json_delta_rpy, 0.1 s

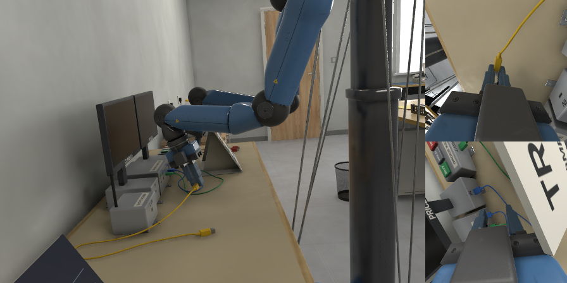R 475 -283 129, 27 -36 -89, -91 21 -36, 44. L 423 39 85, -32 1 -95, 92 -24 -31, 12. Base. Camera 309 1036 411, 5 -98 -20, -100 -4 -9

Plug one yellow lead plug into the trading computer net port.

{"right": {"position": {"x": -9.8, "y": 18.9, "z": 3.8}, "rotation": {"roll": -1.4, "pitch": -2.6, "yaw": 6.4}}, "left": {"position": {"x": 2.6, "y": -18.0, "z": 3.6}, "rotation": {"roll": 0.7, "pitch": 3.1, "yaw": 6.8}, "grip": 0.00}}
